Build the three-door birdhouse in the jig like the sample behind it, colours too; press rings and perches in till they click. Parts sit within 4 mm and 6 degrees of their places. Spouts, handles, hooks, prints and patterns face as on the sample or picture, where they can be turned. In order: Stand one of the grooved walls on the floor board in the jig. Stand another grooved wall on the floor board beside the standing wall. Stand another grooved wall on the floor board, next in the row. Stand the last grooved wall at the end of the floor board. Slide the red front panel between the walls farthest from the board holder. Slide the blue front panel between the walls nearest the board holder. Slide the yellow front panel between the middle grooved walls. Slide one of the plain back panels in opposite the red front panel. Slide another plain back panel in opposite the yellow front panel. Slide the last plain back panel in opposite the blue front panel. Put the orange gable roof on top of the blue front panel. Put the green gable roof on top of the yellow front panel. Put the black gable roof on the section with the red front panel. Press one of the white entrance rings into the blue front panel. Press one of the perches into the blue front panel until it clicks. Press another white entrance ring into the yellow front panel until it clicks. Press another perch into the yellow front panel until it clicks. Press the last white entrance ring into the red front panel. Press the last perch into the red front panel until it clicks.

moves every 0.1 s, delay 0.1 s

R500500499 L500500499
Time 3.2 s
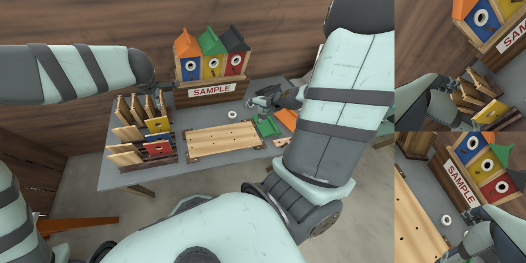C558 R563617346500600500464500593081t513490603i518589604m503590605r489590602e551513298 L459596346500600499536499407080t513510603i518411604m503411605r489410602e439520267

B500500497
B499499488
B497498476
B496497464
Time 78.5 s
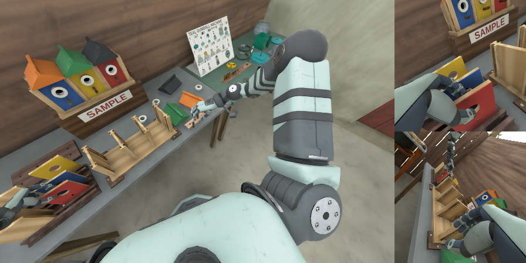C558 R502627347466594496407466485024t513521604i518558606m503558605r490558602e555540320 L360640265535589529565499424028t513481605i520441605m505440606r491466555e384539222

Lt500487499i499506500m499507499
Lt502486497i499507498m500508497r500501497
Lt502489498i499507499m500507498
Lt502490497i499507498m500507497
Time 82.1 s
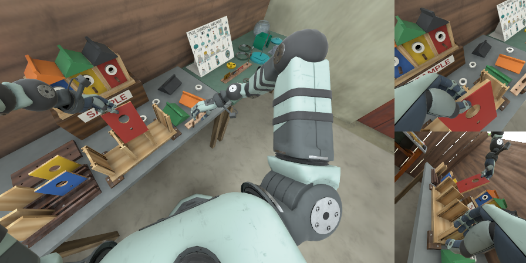C558 R502627346466594496407466485024t513521604i518558606m503558605r490558602e555539320 L427594333557582508553471421005t514466604i519448606m504449605r491468549e441512258

L526505541499492501500
L523505535499493501500
L515508523499495500500e503512514
L506511510e497508509
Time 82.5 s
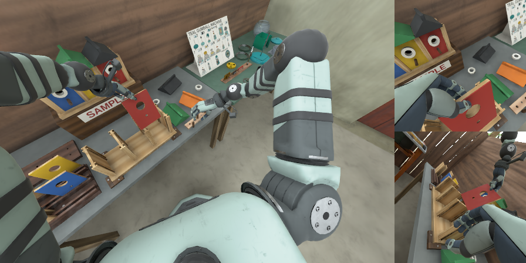C558 R502627346466594496407466485024t513521604i518558606m503558605r490558602e555539320 L437596350554583512562470427005t514466604i519448606m504449605r491468549e446518266

L500508502e497504504
hold
hold
hold
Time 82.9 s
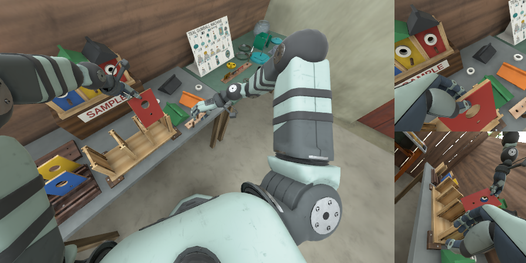C558 R502627346466594496407466485024t513521604i518558606m503558605r490558602e555539320 L438599352555583512562469428005t514466604i519448606m504449605r491468549e445519267

hold
hold
L499501498
hold
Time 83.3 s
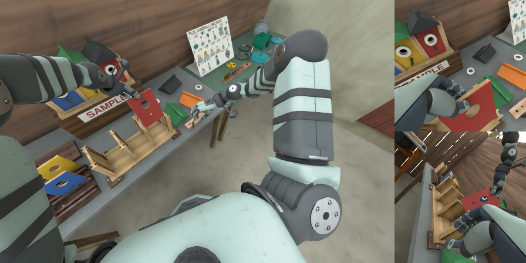C558 R502627346466594496407466485024t513521604i518558606m503558605r490558602e555539320 L438598352555583512562469428005t514466604i519448606m504449605r491468549e445519267

hold
hold
L499501498500500499500
L499503498501501498500
L499504499501502497500
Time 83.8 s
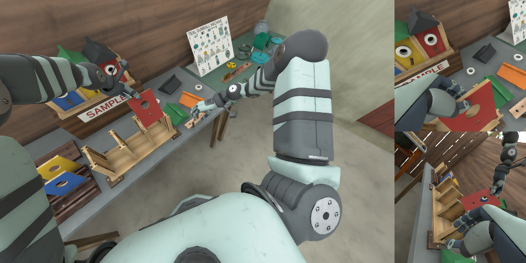C558 R502627346466594496407466485024t513521604i518558606m503558605r490558602e555539320 L437599352555582512562469428005t514466604i519448606m504449605r491468549e444519267

L498505499501502497500
L499504499
L499503498501501498500
hold
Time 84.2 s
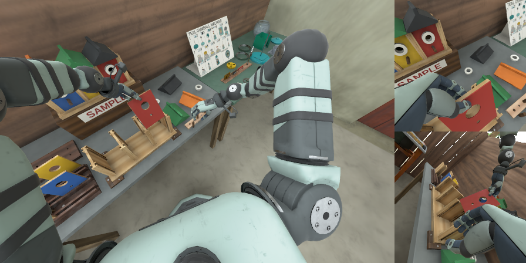C558 R502627346466594496407466485024t513521604i518558606m503558605r490558602e555539320 L437600352558580512559468426005t514466604i519448606m504449605r491468549e441520268

hold
L500501499
hold
hold
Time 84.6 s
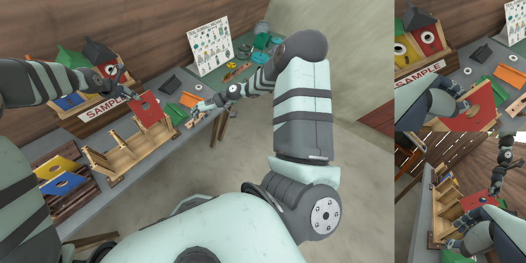C558 R502627346466594496407466485024t513521604i518558606m503558605r490558602e555539320 L437601352559580512559468426005t514466604i519448606m504449605r491468549e441520268

hold
L500502499
L500504500
L500504499499500499500
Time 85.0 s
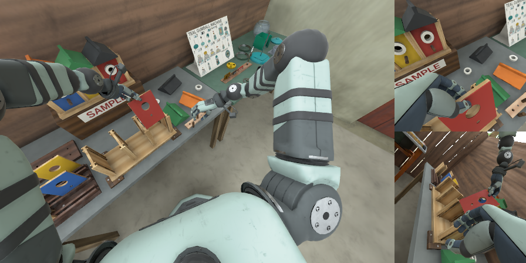C558 R502627346466594496407466485024t513521604i518558606m503558605r490558602e555539320 L437601352559580512559468426005t514466604i519448606m504449605r491468549e441521268

L500502499499500500500
L501501500499500502500
L503502502498500503500
L504501501500500504500
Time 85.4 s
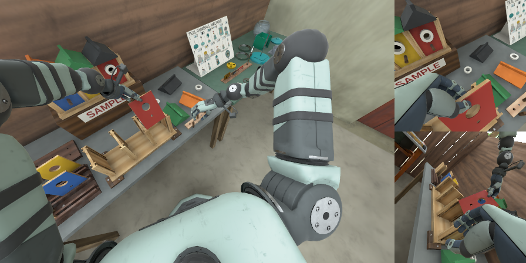C558 R502627346466594496407466485024t513521604i518558606m503558605r490558602e555539320 L438602353558581510559467427005t514466604i519448606m504449605r491468549e442521269

L504501498503500505500
L506498493508501507500e513491492
L508497489510501508500e513488487
L510497487510499509500e515487486
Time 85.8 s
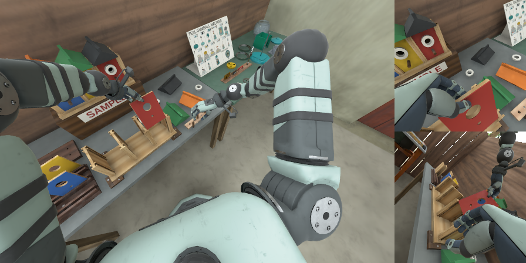C558 R502627346466594496407466485024t513521604i518558606m503558605r490558602e555539320 L440602351550585517561479424005t514466604i519447606m504449605r491468549e447518266

L511498488509498510500e517489487
L512498488509499510500e513490488
L511500487509501509500e509492489
L510501487508501508500e507494491
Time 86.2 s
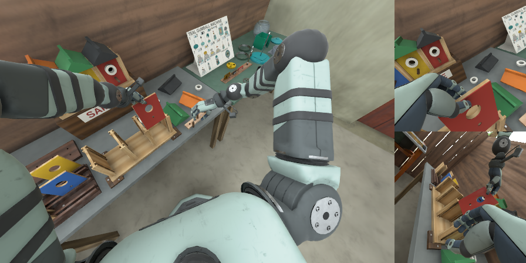C558 R502627346466594496407466485024t513521604i518558606m503558605r490558602e554539320 L444601347538588529563499423005t514466604i519447606m504449605r491468549e453514261

L509502489507500507500e505496494
L507502493e498498497
L504503496500500500500e492499499
hold
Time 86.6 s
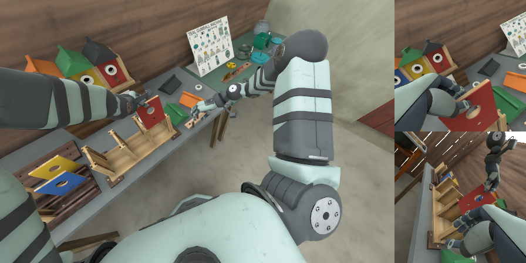C558 R502627347466594496407466485024t513521604i518558606m503558605r490558602e554539320 L447602344533588534563507423005t514466604i519447606m504449605r491468549e452512259

L499501498499500499500
L500500498
hold
hold
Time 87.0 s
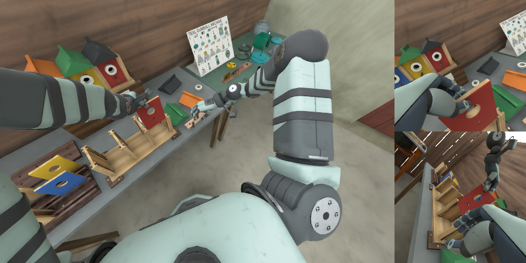C558 R502627346466594496407466485024t513521604i518558606m503558605r490558602e555539320 L447602344533588533563505423005t514466604i519448606m504449605r491468549e452512259

hold
L500507499e492503505
L500514499501500500500e486506509
L500520498e483509512
L500522498e484511513
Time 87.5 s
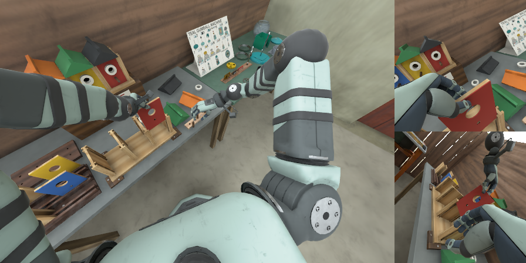C558 R502627347466594496407466485024t513521604i518558606m503558605r490558602e555539320 L447606344533588534563506423005t514466604i519447606m504449605r491468549e447514262

L500523498e489513515
L501525499501500501500e496515517
L500529499e499517519
L500532499e499520520
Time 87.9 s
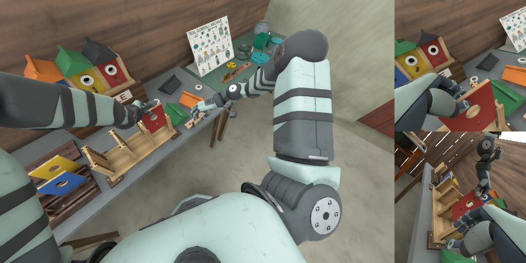C558 R502627346466594496407466485024t513521604i518558606m503558605r490558602e555539320 L447616344533588535563507423005t514466604i519447606m504449605r491468549e445520269

L500533498e499521519
L500533498e492523518
L500531498e485524517
L499528499
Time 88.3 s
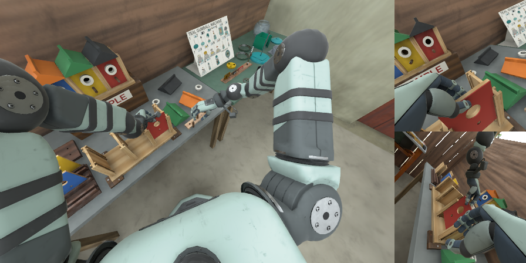C558 R502627346466594496407466485024t513521604i518558606m503558605r490558602e555539320 L447630343532588534563507423005t514466604i519447606m504449605r491468549e441530276

L499521499
L500514499
L501507499
hold
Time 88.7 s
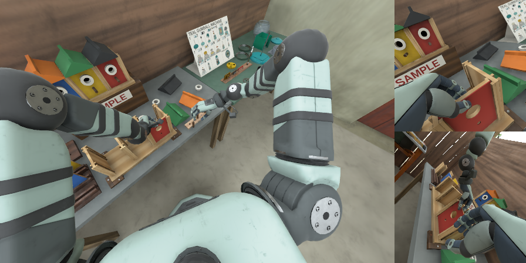C558 R502627346466594496407466485024t513521604i518558606m503558605r490558602e555539320 L447638344532588535563507423005t514466604i519447606m504449605r491468549e440535279

hold
L500500499t501492497i500504499m500504499
Lt499500500i500501500m500501500
Lt500501500i500499500m500499500
hold
Lt500500499i500499500m500499500
Lt500501500i500499500m500499500
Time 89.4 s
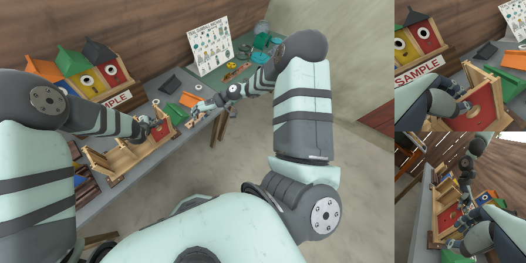C558 R502627346466594496407466485024t513521604i518558606m503558605r490558602e555539320 L447637344532588535563507423009t514468604i519446606m504447605r491468549e440535279

Lt500505500i499495500m500495500
Lt499511500i500494499m500492500r500499503
Li501496499m501494500r500499504
Li501500499r500499504
L500499499i501501500r500499503
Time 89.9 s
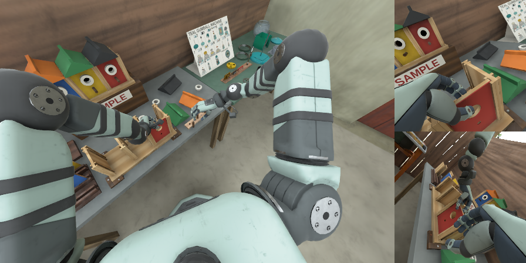C558 R502627346466594496407466485024t513521604i518558606m503558605r490558602e555539320 L447637344532588535563507423025t513478604i519441605m504440605r491467553e440535279

L500491499t500503500i501499500m501499500
L498482498m501500500
L491475493501501500500i500499500r500500501
L481472488502501500500
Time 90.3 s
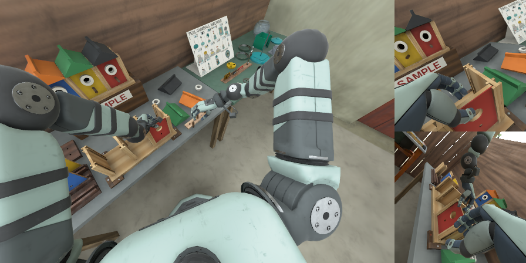C558 R502627346466594496407466485024t513521604i518558606m503558605r490558602e554539320 L446631343533588535563507422028t513481604i520440605m506440605r491466555e439530276

L467478481503502501500
L458487475504502501500
L454493472504502501500
L453494472503502501500
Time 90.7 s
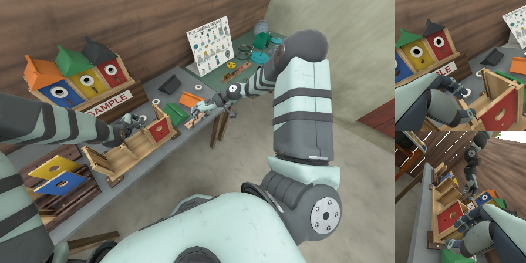C558 R502627346466594496407466485024t513521604i518558606m503558605r490558602e555539320 L430624334532586538561512421028t513481604i520440605m506440605r491466555e425523266

L454496471
L454497471501501501500
L454500471500500501500
L454501472499499500500
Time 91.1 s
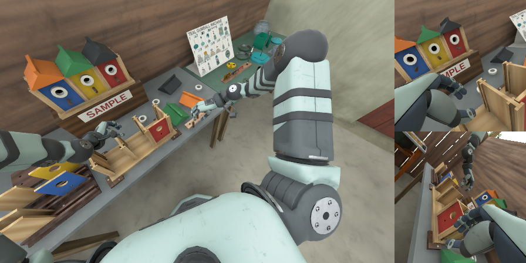C558 R502627347466594496407466485024t513521604i518558606m503558605r490558602e555539320 L411622322532586539559514421028t513481604i520440605m506440605r491466555e408523253

L454503472498498500500
L454503472497498500500
L455503471497498500500
L455503471497498500500
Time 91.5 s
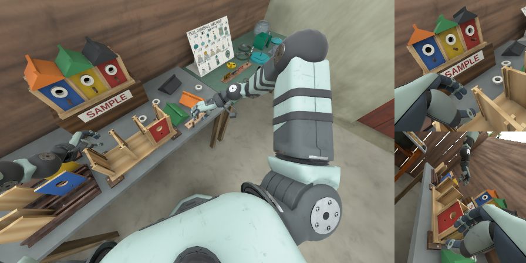C558 R502627347466594496407466485024t513521604i518558606m503558605r490558602e555539320 L392623310532587537562511422028t513481604i520440605m506440605r491466555e398525241

L455504471497498500500
L456504469497497500500
L459504466497497499500
L461505463497497499500
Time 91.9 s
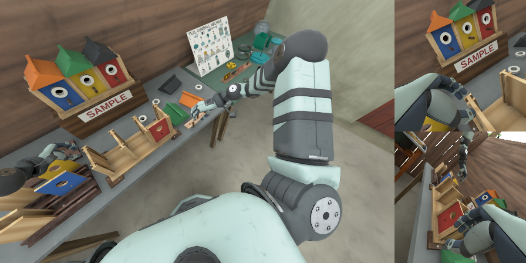C558 R502627347466594496407466485024t513521604i518558606m503558605r490558602e555539320 L373625297531589534564507424028t513481604i520440605m506440605r491466555e393527231

L464506461497497499500
L466506459497497498500
L470506461497497497500
L475506466498497498500
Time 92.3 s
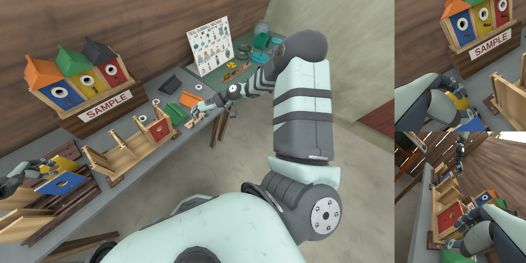C558 R502627347466594496407466485024t513521604i518558606m503558605r490558602e555540320 L359627281533589532568501426028t513481604i520440605m506440605r491466555e389530223

L484509477498498499500
L493511489
L498509496
hold
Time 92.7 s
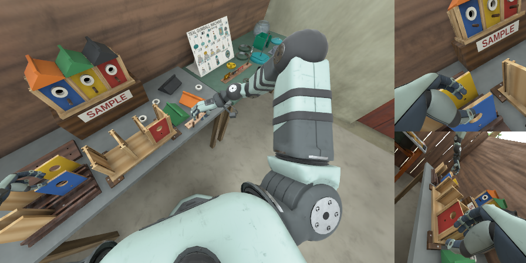C558 R502627347466594496407466485024t513521604i518558606m503558605r490558602e555540320 L354631274533589531569499427028t513481604i520440605m506440605r491466555e387533220

hold
hold
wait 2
L502500501
hold
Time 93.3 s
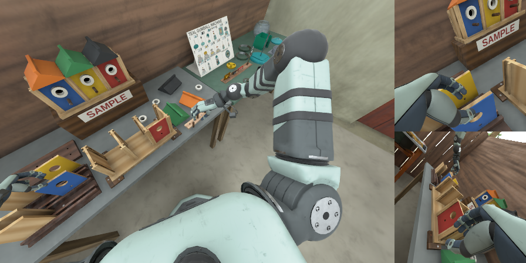C558 R502627347466594496407466485024t513521604i518558606m503558605r490558602e555540320 L354631275533589531569499428028t513481604i520440605m506440605r491466555e387533220

hold
hold
L500506499
L499512499
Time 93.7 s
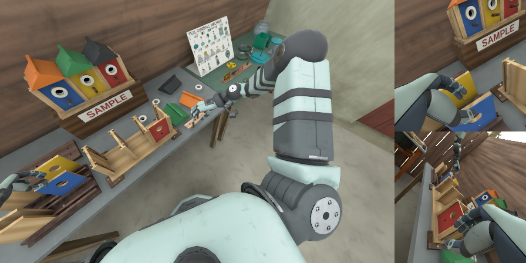C558 R502627347466594496407466485024t513521604i518558606m503558605r490558602e555540320 L354632275533589531569499427028t513481604i520440605m506440605r491466555e386534221

L498517499
L498519499
L500517499
L501512499
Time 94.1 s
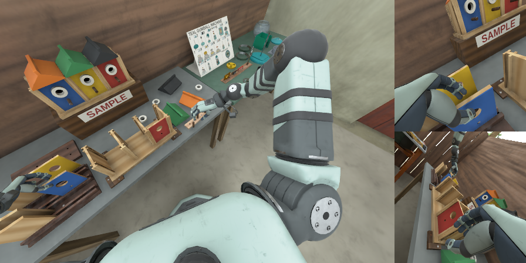C558 R502627347466594496407466485024t513521604i518558606m503558605r490558602e555539320 L354639275533589531569499427028t513481604i520440605m506440605r491466555e383539221

L501506499
hold
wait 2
Lt499492501i499504501m498504501r500501496
Lt499490500i499504500m498506500
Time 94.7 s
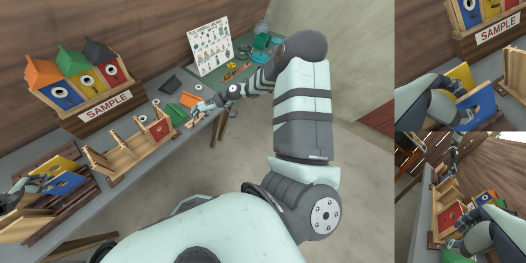C558 R502627347466594496407466485024t513521604i518558606m503558605r490558602e555540320 L354640275533589531569499428028t513481604i520440605m506440605r491466555e383541221

Lt500489499i499505500m498506499
Lt502486498i499507499m499507498r500501497
Lt502488498m500507498
Li499507498m500506498
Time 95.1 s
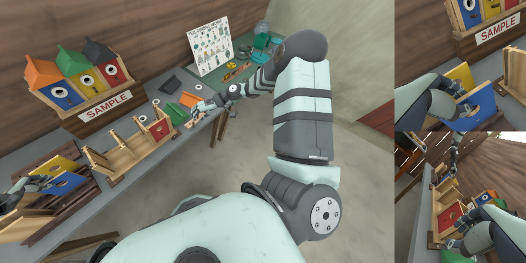C558 R502627347466594496407466485024t513521604i518558606m503558605r490558602e555540320 L354640275533589531569499428007t513467604i518447605m503447604r491468551e383541221

Lt502487496i500507498m500507498
Lt502483494i500507498
Lt502482493
Lt502481492
Lt502481491
Lt502480491
L501499499
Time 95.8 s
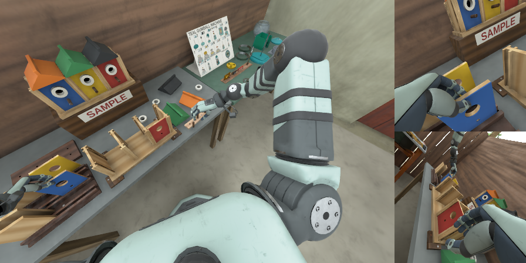C558 R502627347466594496407466485024t513521604i518558606m503558605r490558602e555540320 L354640275533589531569500427005t513464604i519447606m503447605r491468550e383541221

L501491499
L501480500
L501466500500500499500
L503455501499500498500e521467505
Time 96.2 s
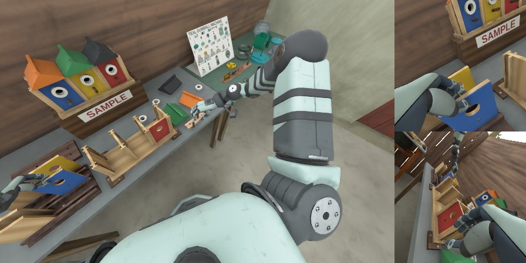C558 R502627347466594496407466485024t513521604i518558606m503558605r490558602e555539320 L354632275534589531569499428005t513464604i519447606m503447605r491468550e386534221

L506448503498501494500e527465513
L510446506496502491500e529468519
L515448510494502488500e529472517
L520451513493502488500e528476517
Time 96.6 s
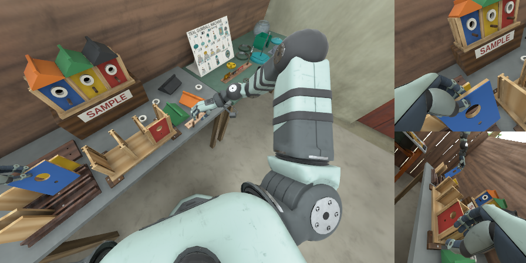C558 R502627347466594496407466485024t513521604i518558606m503558605r490558602e555539320 L358610277544586525567487427004t514463604i519446606m503447606r491468550e398520227

L528458518493502489500e528479517
L534465524493502490500
L539474530493502492500
L541483533494502495500
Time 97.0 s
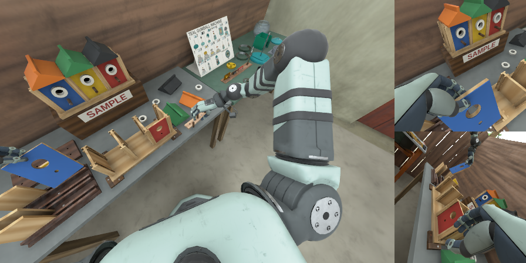C558 R502627347466594496407466485024t513521604i518558606m503558605r490558602e555539320 L371595287557581515562470427004t514463604i519446606m503447606r491468550e410512233

L541494536
L540503538499500501500
L536507536500500502500
L532509532501500502500
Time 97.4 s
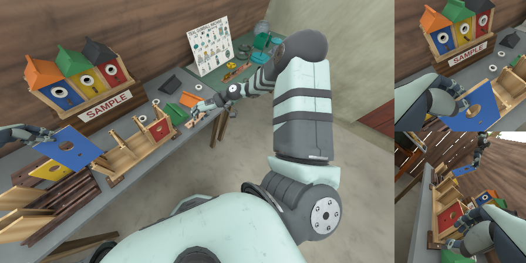C558 R502627347466594496407466485024t513521604i518558606m503558605r490558602e555539320 L387594302557581512561468428004t514463604i519446606m503447606r491468550e420510242

L521512521501500502500
L511514510
L503510502
hold
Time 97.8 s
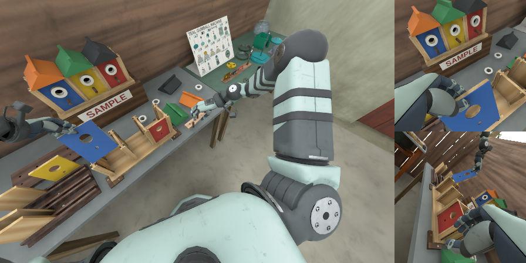C558 R502627346466594496407466485024t513521604i518558606m503558605r490558602e555539320 L393599308555582512562469428004t514463604i519446606m503447606r491468550e423511247

hold
hold
hold
hold
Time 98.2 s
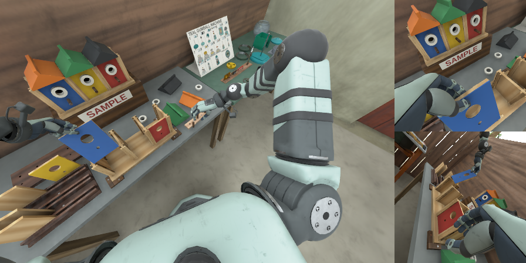C558 R502627346466594496407466485024t513521604i518558606m503558605r490558602e555539320 L393599308555582512562469428004t514463604i519446606m503447606r491468550e423511247

hold
L500500498
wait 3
L500503499501500501500
L501505499501500502500
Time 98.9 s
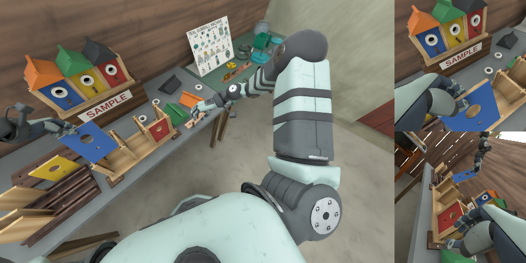C558 R502627347466594496407466485024t513521604i518558606m503558605r490558602e555539320 L393599308555582513562470428004t514463604i519446606m503447606r491468550e423511247

L501506498501500502500
L501505498501500502500
hold
hold
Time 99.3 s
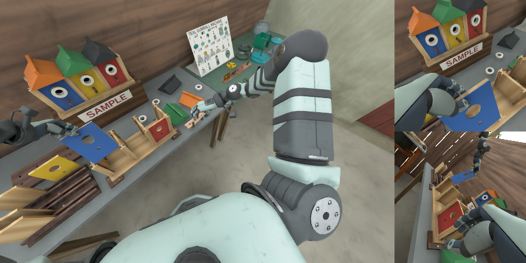C558 R502627347466594496407466485024t513521604i518558606m503558605r490558602e555539320 L393601308553584514563472427004t514463604i519446606m503447606r491468550e423511248

hold
hold
hold
L501503499
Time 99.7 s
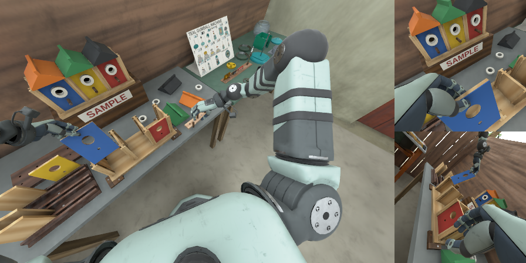C558 R502627347466594496407466485024t513521604i518558606m503558605r490558602e555539320 L393601308553584514563472427004t514463604i519446606m503447606r491468550e423511248

L501504499
hold
L500502499
L502502500499500501500
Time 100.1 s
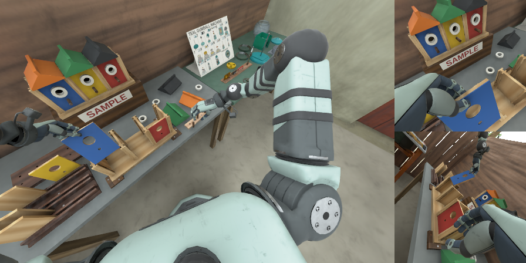C558 R502627347466594496407466485024t513521604i518558606m503558605r490558602e555539320 L393602308553584514563473427004t514463604i519446606m503447606r491468550e423511249

L504503502498500503500
L504502501500500505500
L504501498504500505500
L506498493508500507500
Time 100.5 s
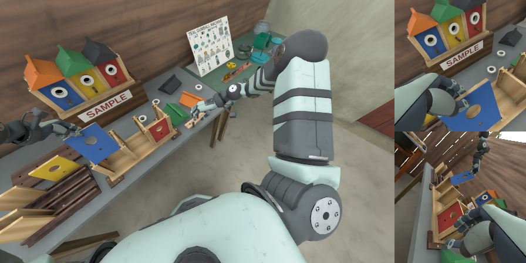C558 R502627346466594496407466485024t513521604i518558606m503558605r490558602e555539320 L394603309548587514564477427004t514463604i519446606m503447606r491468550e426511250

L509497489510501508500e513493494
L511497488510499509500
L512499488509498510500
L512500487509499510500
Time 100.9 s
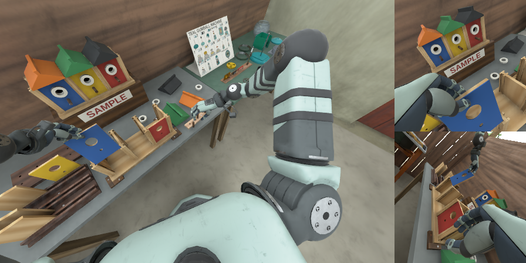C558 R502627347466594496407466485024t513521604i518558606m503558605r490558602e555539320 L398602305536589527567496426004t514463604i519445606m503447606r491468550e433507247

L511500487509501509500
L510501488508501508500
L510502489507500506500
L507503492
